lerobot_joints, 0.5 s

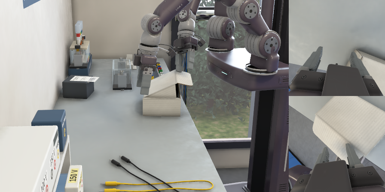R joints -26 -9 32 129 78 21 -75, 307 18 156, 19 47 -86, 50 -80 -33, 50. L joints 5 37 -2 95 3 42 -12, 536 227 152, 15 -2 -99, -9 -100 0, 79. Torso joints 658. Base. Camera 864 1553 575, -23 -92 -32, -97 24 0
{"right_j1.pos": -26.2, "right_j2.pos": -8.7, "right_j3.pos": 31.7, "right_j4.pos": 128.9, "right_j5.pos": 77.8, "right_j6.pos": 20.5, "right_j7.pos": -74.6, "right_grip.pos": 53, "left_j1.pos": 5.4, "left_j2.pos": 36.8, "left_j3.pos": -2.4, "left_j4.pos": 95.3, "left_j5.pos": 2.7, "left_j6.pos": 41.9, "left_j7.pos": -12.4, "left_grip.pos": 84, "t1.pos": 658.4, "forward.pos": 0.0, "left.pos": 0.0, "turn_left.pos": 0.0}

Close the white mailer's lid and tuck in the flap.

{"right_j1.pos": -24.6, "right_j2.pos": -6.9, "right_j3.pos": 32.2, "right_j4.pos": 126.6, "right_j5.pos": 77.2, "right_j6.pos": 21.2, "right_j7.pos": -75.5, "right_grip.pos": 53, "left_j1.pos": 5.4, "left_j2.pos": 36.9, "left_j3.pos": -2.4, "left_j4.pos": 95.2, "left_j5.pos": 2.7, "left_j6.pos": 41.9, "left_j7.pos": -12.4, "left_grip.pos": 84, "t1.pos": 658.4, "forward.pos": 0.0, "left.pos": 0.0, "turn_left.pos": 0.0}
